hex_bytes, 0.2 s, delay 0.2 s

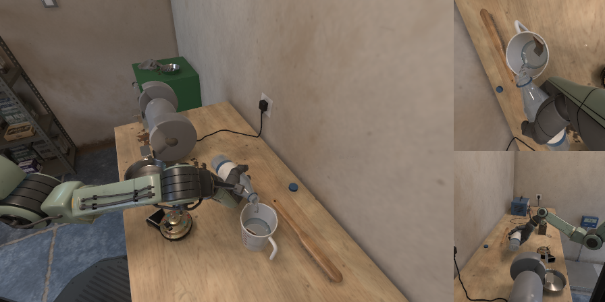R 54 477 397, 53 16 83, 4 98 -22, 17, tips 18 35 146, 27 71 148, 6 73 149, -16 88 145. Camera 1513, 0 69 72, 100 0 0

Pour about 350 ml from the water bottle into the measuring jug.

7FE7F48018187FD83CFAC800800800800800800800800800800800800
